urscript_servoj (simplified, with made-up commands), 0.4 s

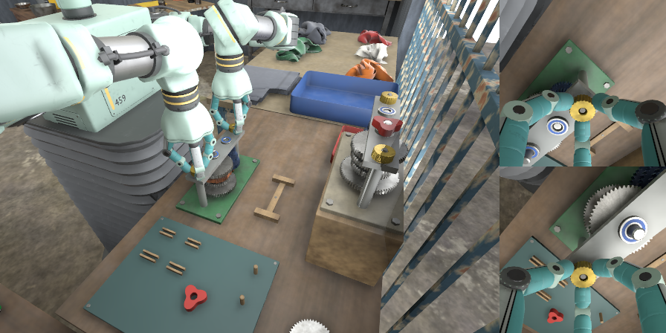R joints 116 35 -104 131 -101 92 -131, 356 -128 129, 0 0 -100, 97 25 1, 23, tips 0 -19 145, 17 10 146, -17 10 146. L joints 89 20 -72 123 -130 133 127, 363 50 128, 0 0 -100, 31 95 0, 24, tips 0 20 145, 17 -10 145, -16 -10 146. Torso joints 261. Base. Camera 620 -465 494, -29 69 -66, 93 37 -2
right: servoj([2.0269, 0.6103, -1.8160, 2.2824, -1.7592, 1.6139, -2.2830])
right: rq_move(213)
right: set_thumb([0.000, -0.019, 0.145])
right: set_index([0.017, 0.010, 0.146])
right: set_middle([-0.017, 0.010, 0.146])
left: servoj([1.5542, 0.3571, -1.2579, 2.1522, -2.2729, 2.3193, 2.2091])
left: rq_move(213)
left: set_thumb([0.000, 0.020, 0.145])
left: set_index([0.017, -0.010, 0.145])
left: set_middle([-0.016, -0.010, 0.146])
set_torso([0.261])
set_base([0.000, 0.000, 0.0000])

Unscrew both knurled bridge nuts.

right: servoj([2.0057, 0.6123, -1.7994, 2.2800, -1.7736, 1.6310, -2.0143])
right: rq_move(199)
right: set_thumb([0.000, -0.024, 0.146])
right: set_index([0.021, 0.012, 0.146])
right: set_middle([-0.020, 0.012, 0.146])
left: servoj([1.5689, 0.3652, -1.2838, 2.1541, -2.2379, 2.2713, 1.9582])
left: rq_move(199)
left: set_thumb([0.000, 0.023, 0.145])
left: set_index([0.020, -0.012, 0.146])
left: set_middle([-0.020, -0.012, 0.146])
set_torso([0.266])
set_base([0.000, 0.000, 0.0004])
